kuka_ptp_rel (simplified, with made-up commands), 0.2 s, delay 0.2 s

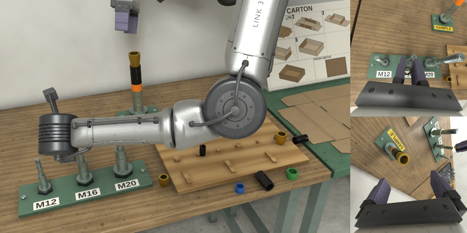R joints 31 10 -41 91 48 -94 31, 480 -1 301, -8 41 -91, -25 87 41, 94. L joints -4 23 14 79 72 -71 97, 423 388 160, 43 -61 -67, -81 -58 1, 17. Torso joints 653. Base. Camera -68 915 672, 33 -77 -55, -92 -39 -1

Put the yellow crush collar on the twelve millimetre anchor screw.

R: PTP_REL {A1 -0.11, A2 0.05, A3 -0.01, A4 0.13, A5 -0.01, A6 -0.03, A7 0.05}
L: PTP_REL {A1 4.93, A2 -0.01, A3 -0.72, A4 -6.96, A5 -0.98, A6 1.76, A7 -1.08}
L: GRIP(12.3)
